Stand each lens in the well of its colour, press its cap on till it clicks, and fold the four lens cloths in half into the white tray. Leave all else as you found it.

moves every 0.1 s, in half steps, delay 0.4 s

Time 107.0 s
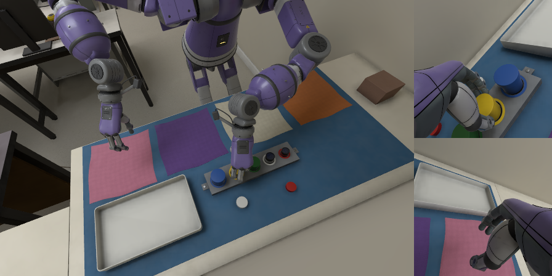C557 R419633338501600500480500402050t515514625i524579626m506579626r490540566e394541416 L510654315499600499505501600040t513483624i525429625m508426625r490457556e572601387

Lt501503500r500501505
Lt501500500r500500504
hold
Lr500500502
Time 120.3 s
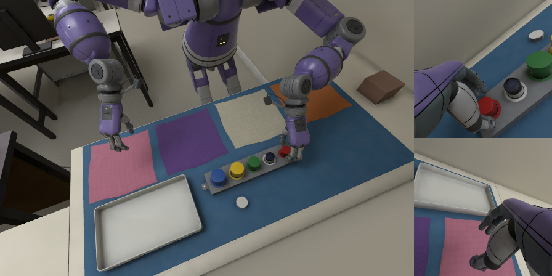C557 R419633338501600500480500402050t515514625i524579626m506579626r490540566e394541416 L556655332495600498480501598047t515485624i523422626m507422625r490460563e608604410

R509500496500498500500t500497500i500504500m500504500 L500496500t500497500i500502500m500501500
R518500491 L500488500t501489499i500505499m500505499r500500499
R530502486500494500500 L500480500t500496500i500502500m500502500r500501500
R541502481500492500500 L500474500500498500500t500501500
R551504474500490500500 L500466500r500500501
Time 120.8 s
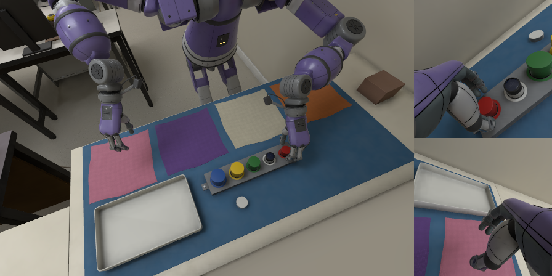C557 R419633338501600500480500402050t515514625i524579626m506579626r490540566e394541416 L556655332495600498480501598048t515485624i523422626m507422625r490459566e608604410

R560504470500490500500 L500460500501498498500
R573504463500488500500 L505454503501498498500
R584504460500486500500 L510450507501496498500e512470499
R587504457500484500500 L523456516
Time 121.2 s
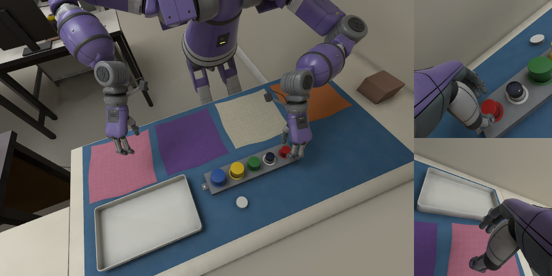C557 R425633335501600500484500401056t515512625i524583626m506583626r490540566e394544412 L556652332496600498480501598040t515479624i523425625m507424625r490460565e609602409

R584504458498486499500 L531466523500498500500
R586504459498486499500 L539480529501496498500
R586502459498484499500 L542490533501496498500
R584504458500484500500 L544498533
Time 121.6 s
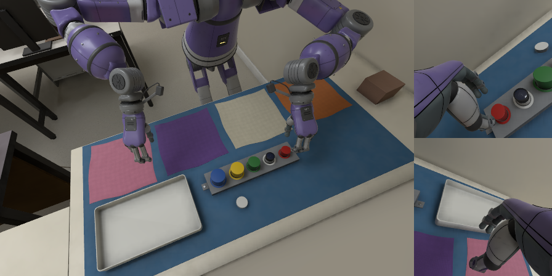C557 R442634326500600500493500400057t515511625i524583626m506583626r490540566e392555401 L557641333497600498477501597043t515482624i523424626m507424625r490460566e610598409

R587504457500484500500e560614436 L545500534500498500500
R586504459499486502500 L544500533500496500500
R586504459497486501500 L544500533501496498500
R586504459498484499500 L545500534501496498500e526486545
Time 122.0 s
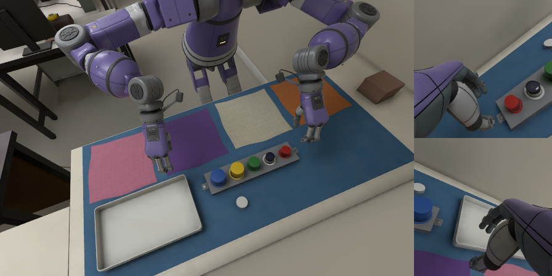C557 R457635319501600500503500400057t515511625i524583626m506583626r490540566e395579388 L564638338498600498475501597043t515482624i523424626m507424625r490460566e616595414

R586504459498484499500 L546500533
R586504459500486500500 L546500533500496500500
R586504459500486500500 L545502534503496499500
R584504458498484499500 L544502533
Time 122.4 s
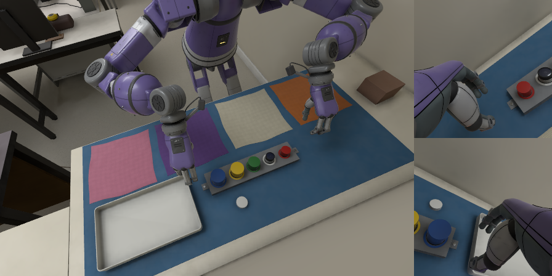C557 R477636308501600500515500401057t515511625i524583626m506583626r490540566e409599375 L575638346498600498473502596043t515482624i523424626m507424625r490460566e622594424

R584506460498484499500 L544500533501498498500
R584516460498486499500 L545498534498496499500
R577530463498486499500 L545500534500496500500
R554558474498486499500 L545500534501496498500
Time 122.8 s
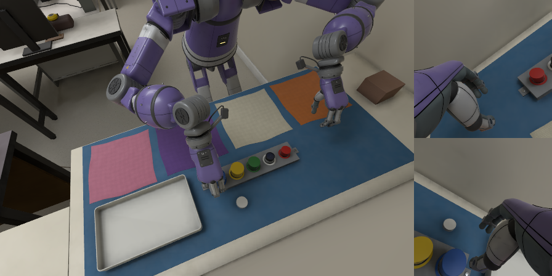C557 R495637299501600501526501403057t515511625i524583626m506583626r490540566e425607364 L585638353499600498471501596043t515482624i523424626m507424625r490460566e627592434

R528578485498486499500 L544500533
R509584496498486499500 L539500529500498500500
R501572498498488499500 L532500525500496500500
R500562500498492499500 L528500521
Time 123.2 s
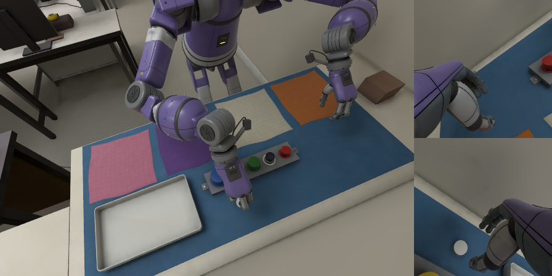C557 R511641291501600501536500407057t515511625i524583626m506583626r490540566e441609358 L594638359499600498469502595043t515482624i523424626m507424625r490460566e630590445

R498550499500494500500 L523500516
R497534501500494500500 L517500511
R499524502 L512500508
R500512500 L504500505
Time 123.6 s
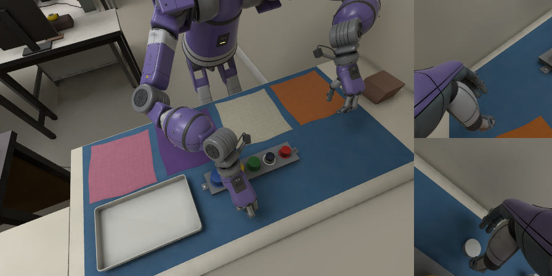C557 R513657290500600500545500411057t515511625i524583626m506583626r490540566e444613359 L602638365500600498466502594043t515482624i523424626m507424625r490460566e632587454

hold
hold
hold
R500502500t500506500i500496500m500495500
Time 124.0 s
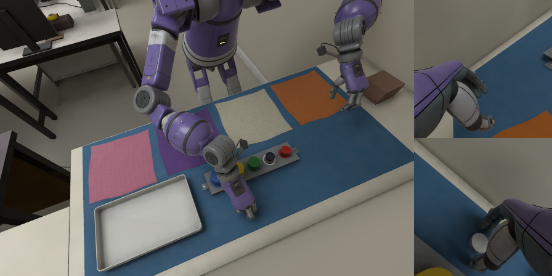C557 R513664290500600500548500412057t515511625i524583626m506583626r490540566e444615360 L605638367500600498466502594043t515482624i523424626m507424625r490460566e632586458

hold
Ri500496500m500495500
Rt500504500i500495500m500495500
Rt500504500i500495500m500494500
Rt500504500i500494500m500494500
Rt500504500i500494500m500494500
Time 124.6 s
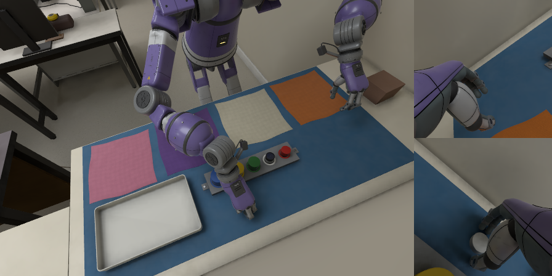C557 R513664290500600500547500412050t515515625i524580626m506579626r490540566e444616360 L605638368500600498466502594043t515482624i523424626m507424625r490460566e632586459

Rt500504500i500493500m500494500
Rt500504500i500493500m500494500
Rt500500499i500496500m500500499
Rt501513497i499494498m500495497r500500499
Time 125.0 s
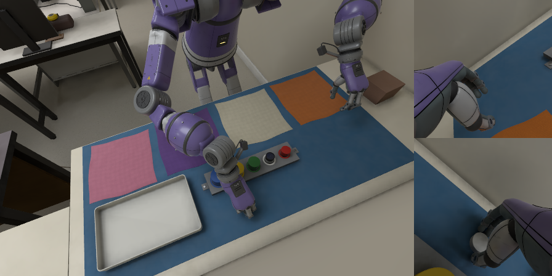C557 R513664290500600500547500412039t515520625i524574626m506573626r490540566e444616360 L605638367500600498466502594043t515482624i523424626m507424625r490460566e632586459

Rt502527492i498489496m500489495r500500497
Rt504538486i498482494m499483493
Ri498482494r500500497
R500494500i498481494m499483494r500500497
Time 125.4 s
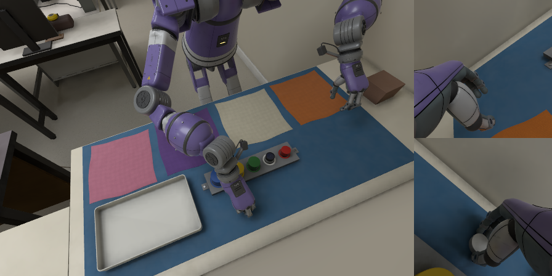C557 R513664290501600500547500412033t515521625i524569626m506568626r490540566e444616360 L605638367500600498466502594043t515482624i523424626m507424625r490460566e632586459

R500486500
R500476500500498500500r500500497e498498499
R498468499
R499456502500498500500t503534487m501482493r500501497
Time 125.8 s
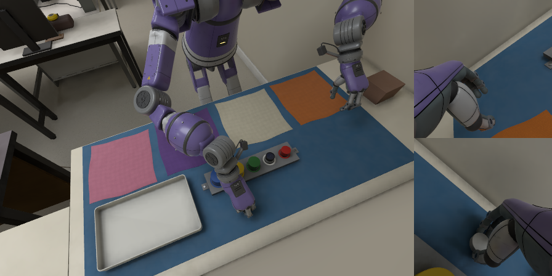C557 R513664290500600500547500412029t515524624i524568625m506568625r490540563e444616360 L605638367500600498466502594043t515482624i523424626m507424625r490460566e632586459

R500446500500498500500
R505440507500498500500
R511436517500496500500r500501498
R526446533
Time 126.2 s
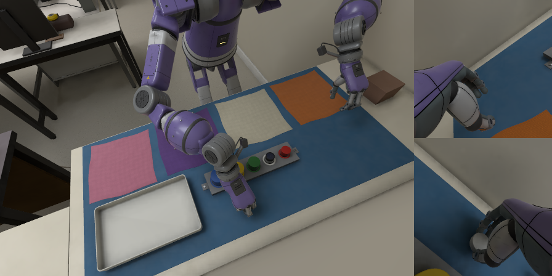C557 R513660290500600500548500412028t515525624i525568625m505568625r490540559e444615360 L605638367500600498466502594043t515482624i523424626m507424625r490460566e632586459

R536468548500496500500
R542486558
R545494561502496501500
R546498559
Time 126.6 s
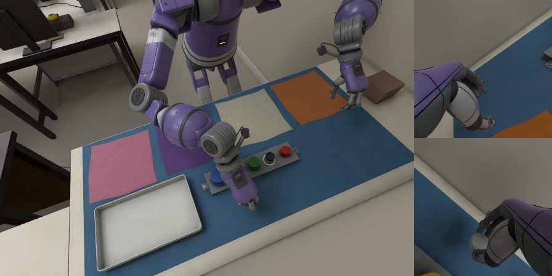C557 R514648292501600499550499413029t515525624i525568625m506568625r490541557e443611358 L605638367500600498466502594043t515482624i523424626m507424625r490460566e632586459

R546500559500496500500e525518504
R546502559
R547500562500496500500
R546502559
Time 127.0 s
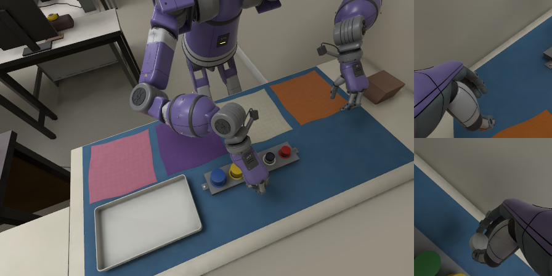C557 R521643301501600499551499414029t515525624i525568625m506568625r490542556e444611358 L605638367500600498466502594043t515482624i523424626m507424625r490460566e632586459

R546504559
R539512551503498499500
R529520540500496500500
R519528525500496500500
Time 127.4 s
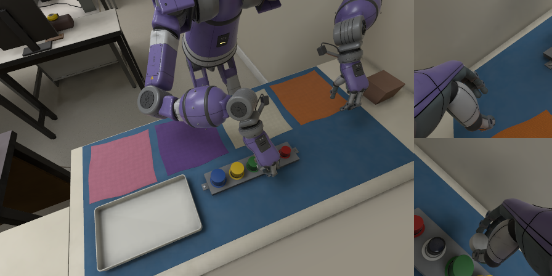C557 R532643315501600499554499416029t515525624i525568625m506568625r490542556e449615358 L605638367500600498466502594043t515482624i523424626m507424625r490460566e632586459

R510532512
R503528504
R500522500
hold
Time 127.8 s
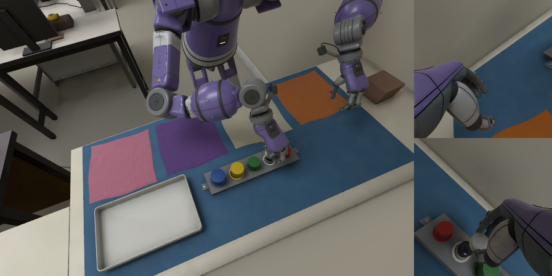C557 R540645325501600500555499417029t515525624i525568625m506568625r490542556e455617359 L605638367500600498466502594043t515482624i523424626m507424625r490460566e632586459

R500504500
hold
hold
hold
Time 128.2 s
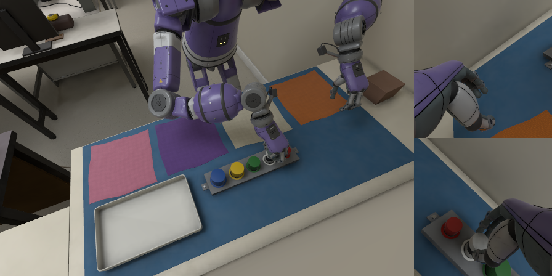C557 R542651327501600500556499417028t515525624i525568625m506568625r490542556e455620361 L605638367500600498466502594043t515482624i523424626m507424625r490460566e632586459

R498502499
R496504498
R496506498
R498506499
R500506500
R500506500
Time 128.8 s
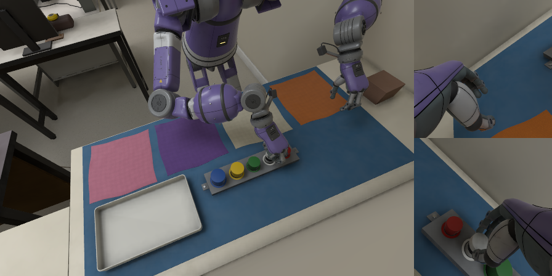C557 R542651327501600500556499417028t515525624i525568625m506568625r490542556e455620361 L605638367500600498466502594043t515482624i523424626m507424625r490460566e632586459

R500508500t504534487i496481493m499482492r500501500e501510507
R500508500
R502506501
R500504500
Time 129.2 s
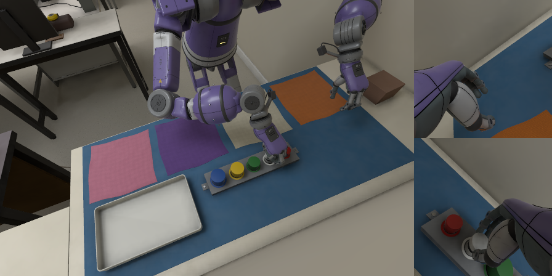C557 R541653327501600500556499417028t515525624i525568625m506568625r490542556e454620361 L605638367500600498466502594043t515482624i523424626m507424625r490460566e632586459

R500504500
hold
hold
Rt503537485i497480493m501482492
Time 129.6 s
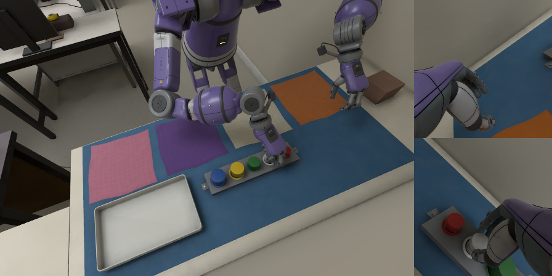C557 R541654327501600500556499417028t516524624i524567625m505568625r490543556e454622362 L605638367500600498466502594043t515482624i523424626m507424625r490460566e632586459

R500506500t503539484i497478493m500481492
R500512500m500481492
R500514500t503539483
R500518500
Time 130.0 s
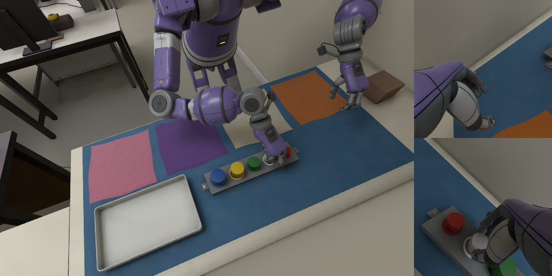C557 R541655327501600500556499417029t516524624i524568625m505567625r490543556e454622362 L605638367500600498466502594043t515482624i523424626m507424625r490460566e632586459

R500518500
R499518502
R499520502
R499520502
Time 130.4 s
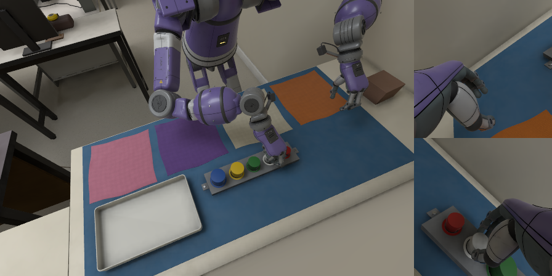C557 R541655326501600499556499417029t516524624i524568625m506567625r490543556e454622362 L605637368500600498466502594043t515482624i523424626m507424625r490460566e632586459

hold
R499518502
R499520502
hold
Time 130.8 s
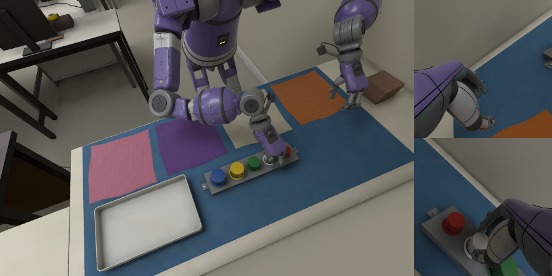C557 R541655326501600499556498417028t516524624i524568625m506567625r490543556e454622362 L605638368500600498466502594043t515482624i523424626m507424625r490460566e632586459

hold
R499514502t502539484i497479492m500482493
R499506502t504539484i497480493
R499500502
R499494502
hold
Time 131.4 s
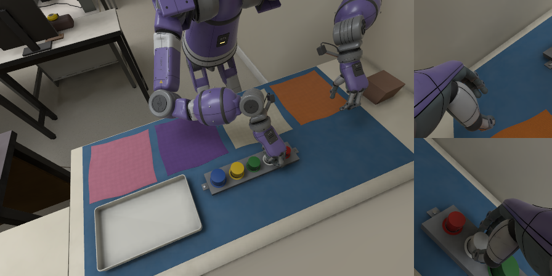C557 R541656326502600499556498417028t516524624i524567625m506567624r490543556e454622363 L605638368500600498466502594043t515482624i523424626m507424625r490460566e632586459

Rt504539483m499481492
hold
hold
hold
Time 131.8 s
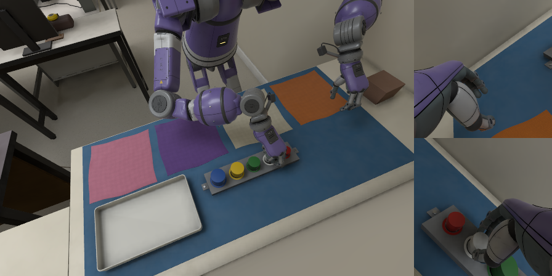C557 R541655326501600500556499417028t516524624i524568625m507567625r490543556e454622362 L605638367500600498466502594043t515482624i523424626m507424625r490460566e632586459

R500500500
R500502500
hold
R499502502
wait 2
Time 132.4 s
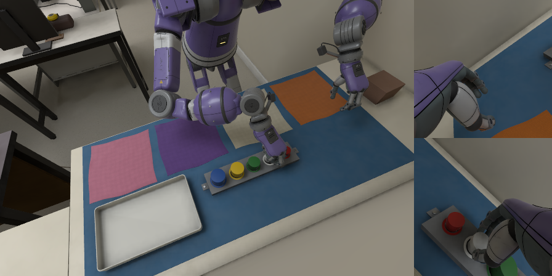C557 R541655326501600499556499417028t515524624i524568625m507567625r490543556e454622362 L605638367500600498466502594043t515482624i523424626m507424625r490460566e632586459

Rt502521494i499489497m499490496
Rt500499500i500499500m500499500
Ri500501500m500501500
Rt500499500i499502500m501501500
Rt500499500i499502500m500502500
Rt500498500i499502500m500502500
Rt500492500i500508500m500509500r500499504
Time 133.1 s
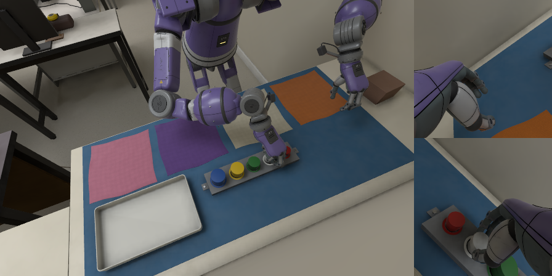C557 R541656326501600499556499417029t516524624i525568625m506568625r490543556e454622362 L605638367500600498466502594043t515482624i523424626m507424625r490460566e632586459

Rt500492500i500510500m500512500r500497506
Rt500494500i500507500m500508500r500497507
Rt500498500i500502500m500502500r500499505
Rr500500504
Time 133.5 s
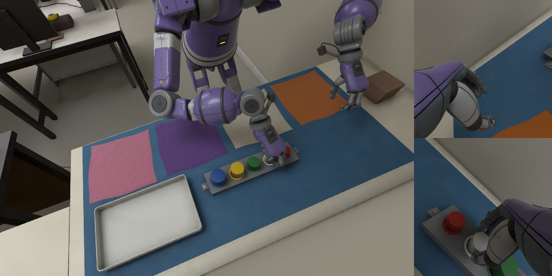C557 R541656327501600500556499417035t515521624i524571626m506571625r490543556e454622362 L605638367500600498466502594043t515482624i523424626m507424625r490460566e632586459

hold
Rm500499500
Rr500500501
hold
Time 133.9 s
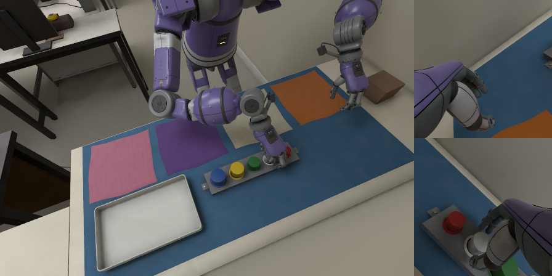C557 R541656327501600500556499417052t515514624i524580626m506581625r490540562e454622362 L605638367500600498466502594043t515482624i523424626m507424625r490460566e632586459

hold
R500490500t500501500i500499500 L502502501
R500480500t500512499i499494499m500495499r500500499 L504502505
R500466500500504500500t500502500i500498500m500498500r499500500 L509504509
R502456501t500510499i500495499m500495499r500500499 L509506513500498500500
R507444508498506499500t500497501i500501501m500500501r500500501 L511508514
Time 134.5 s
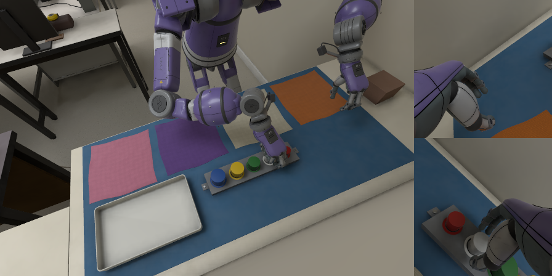C557 R541656327501600500556499417051t515514624i524579626m506579625r490540566e454622362 L605638367500600498466502594043t515482624i523424626m507424625r490460566e632586459

R515442519500508500500i500501500 L513510518
R532456539500508500500 L519510521
R550478559500508500500t500498500e553488489 L519512523
R559498573500510500500e557476484 L519512523
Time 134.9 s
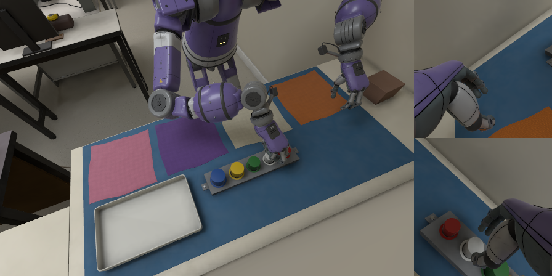C557 R541649327501600500555499416041t515520624i524576625m506576625r490540566e455619360 L606638369501600498466502594043t515482624i523424626m507424625r490460566e632585461

R561508574500510500500e559462481 L519512525
R559512573500510500500e565456484 L519512523
R559514573500508500500e572454487 L521514524500498500500
R560512571500508500500e578454493 L519514523
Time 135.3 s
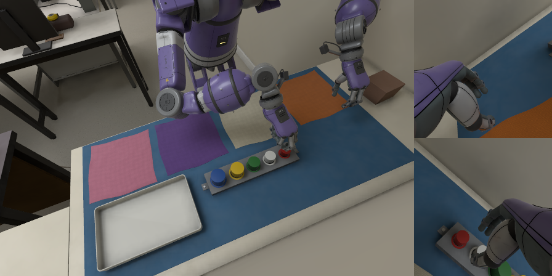C557 R548641334501600499550499413044t515518625i524577625m506576626r490540566e463617358 L610640373501600498465502594043t515482624i523424626m507424625r490460566e632584466

R559512573500508500500e583452500 L519512525
R552510565500508500500e578454506 L518510523
R544508554500508500500e567458509 L515508519
R536508543500506500500e555466510 L512508515
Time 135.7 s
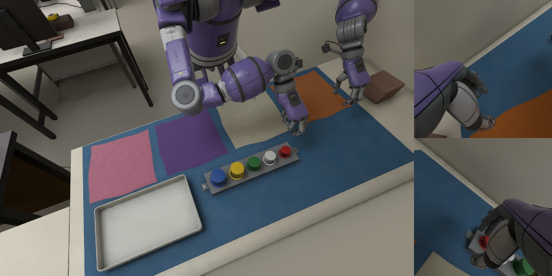C557 R560643349501600499544498410044t515517624i524577625m506576626r490540566e476608354 L614643378500600498465502594043t515482624i523424626m507424625r490460566e631582472

R531506536500504500500e546470510 L510506512
R522504527e534478508 L507504508
R515502519501502498500e521484506 L504502505
Re510492503
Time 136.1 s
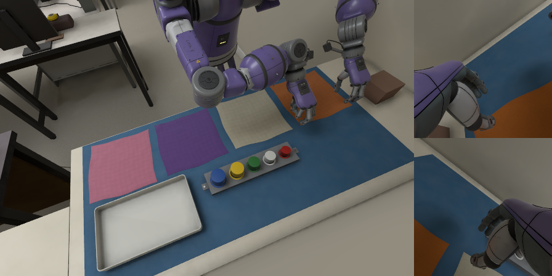C557 R572645363501600498538498407044t515517624i524577625m506576626r490540566e492599355 L618645383500600498465502594043t515482624i523424626m507424625r490460566e631579477

L502500501
R500500500
hold
B499500500
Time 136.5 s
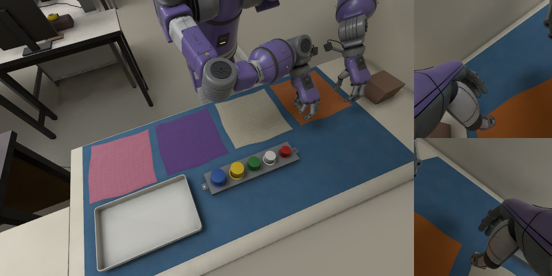C557 R576646368502600498536497407044t515517624i524577625m506576626r490540566e499595357 L619646384500600498465502594043t515482624i523424626m507424625r490460566e630579478

B492504499
B479511498
B465518497
B454523496
B451525495
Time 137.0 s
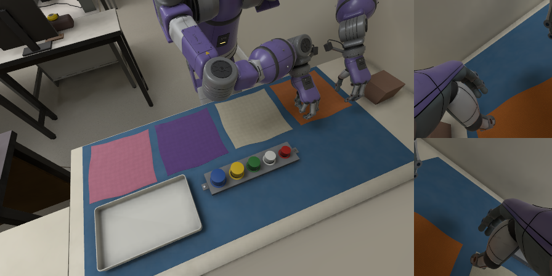C557 R577646368502600498536498407044t515517624i524577625m506576626r490540566e500594357 L619646385500600498465502594043t515482624i523424626m507424625r490460566e630579479

B454524495
B464519497
B477512498
hold
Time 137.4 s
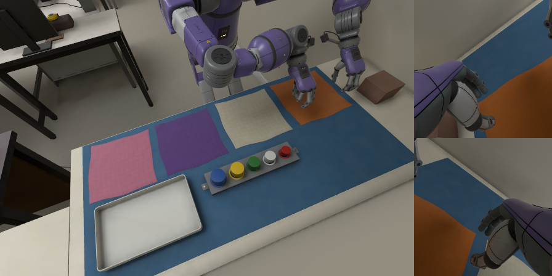C557 R577646384502600498535498406044t515517624i524577625m506576626r490540566e500594371 L620646400500600498466502594043t515482624i523424626m507424625r490460566e632579491

L498502495
hold
hold
hold
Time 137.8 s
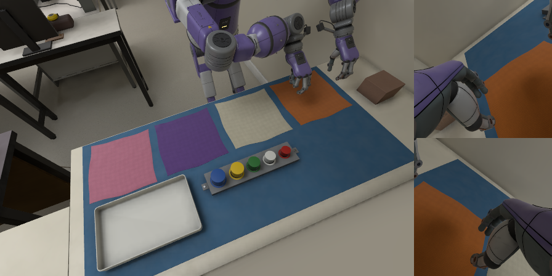C557 R579646400502600498534497406044t515517624i524577625m506576626r490540566e502594388 L622646415500600498466502594043t515482624i523424626m507424625r490460566e634579508

hold
hold
hold
R500512500 L500512500
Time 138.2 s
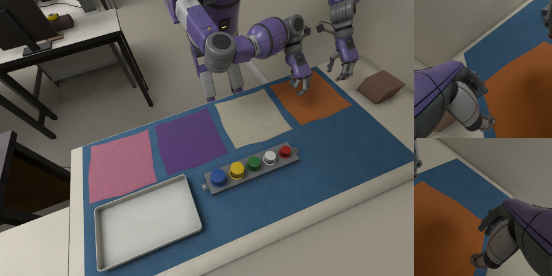C557 R578646398502600498534498406044t515517624i524577625m506576626r490540566e501594388 L621646413500600498466502594043t515482624i523424626m507424625r490460566e634579507

R499524497 L498524499
R498542495 L497540496
R496552494 L498552495
R496556494 L500556496
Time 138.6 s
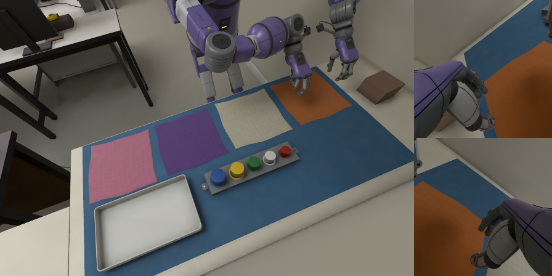C557 R578646398502600498534498406044t515517624i524577625m506576626r490540566e501594388 L621646414500600498466502594043t515482624i523424626m507424625r490460566e634579508

R496552494501500503500 L498552495
R497540496 L499538497
R499528497 L499528497
R501514498 L500514500
